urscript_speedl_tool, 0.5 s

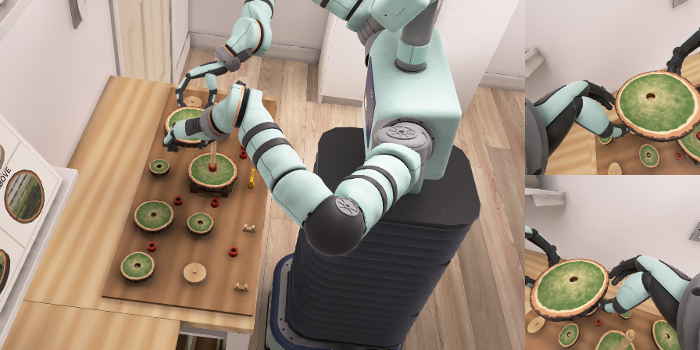R -71 786 951, -10 77 -63, -99 -1 14, 38, tips 10 15 104, 19 68 105, 5 63 105. L -74 785 825, -2 94 34, 100 0 8, 39, tips 13 -13 104, 18 -65 105, 3 -65 105. Base. Camera 1083, 7 72 69, 99 -10 0

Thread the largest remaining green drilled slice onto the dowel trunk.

speedl(in_tool([-0.090, 0.024, -0.062, -0.06, 0.00, 0.08]), a=5) # right
rq_move(144) # right
set_thumb([0.000, -0.002, 0.000]) # right
set_index([0.000, 0.000, 0.000]) # right
set_middle([0.000, 0.002, 0.000]) # right
speedl(in_tool([0.105, -0.012, 0.048, -0.03, 0.00, 0.10]), a=5) # left
rq_move(178) # left
set_thumb([0.000, 0.000, 0.000]) # left
set_index([-0.001, 0.002, 0.000]) # left
set_middle([0.000, 0.000, 0.000]) # left
set_base([0.000, 0.000, 0.000])
